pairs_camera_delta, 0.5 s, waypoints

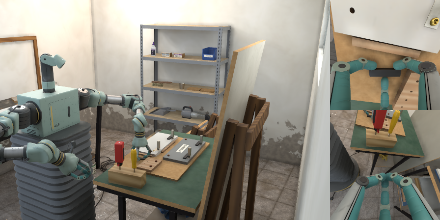R -352 281 1388, 52 50 69, 64 32 -70, 0, tips 0 -5 145, 5 7 148, -8 5 149. L -153 300 1910, -1 96 29, 96 -7 27, 40, tips 0 28 132, 24 -14 132, -24 -14 132. Base. Camera 859, 1 -96 -29

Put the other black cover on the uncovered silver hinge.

R: position x=+0 y=+0 z=+0 thumb thumb_x=+0 thumb_y=+0 thumb_z=+0 index index_x=-4 index_y=-4 index_z=-3 middle middle_x=+8 middle_y=-1 middle_z=-3 | L: position x=-1 y=+2 z=+0 rotation rx=+0.0 ry=+0.0 rz=+0.1 grip=-9 thumb thumb_x=+0 thumb_y=-5 thumb_z=+0 index index_x=-4 index_y=+2 index_z=+0 middle middle_x=+4 middle_y=+3 middle_z=+0 | base forward=+0 left=+0 turn_left=+0.0
